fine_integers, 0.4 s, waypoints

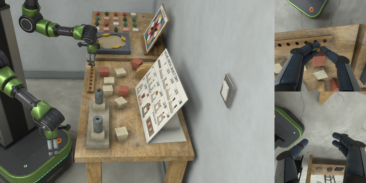R 517 -174 735, 0 -10 -99, 84 -54 6, 65, tips 0 -42 145, 12 40 146, -12 40 146. L 287 358 840, -3 -3 -100, -47 88 -1, 0, tips 0 8 146, 12 -9 146, -12 -9 147. Base. Camera 1279 -694 1772, -42 66 -62, 82 57 7
51665,-17446,73478,26740,14636,-760,6470,0,-4152,14520,1151,4027,14631,-1152,4027,14631,28742,35759,84005,7521,-30116,362,48,0,849,14554,1151,-947,14640,-1151,-872,14667,0,0,0

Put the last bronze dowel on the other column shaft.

51698,-17454,73458,26744,14638,-762,6504,0,-4179,14522,1152,4063,14633,-1151,4063,14633,37680,26588,90369,-821,-29931,2129,0,0,481,14419,1151,-720,14576,-1152,-637,14576,-7,2,1
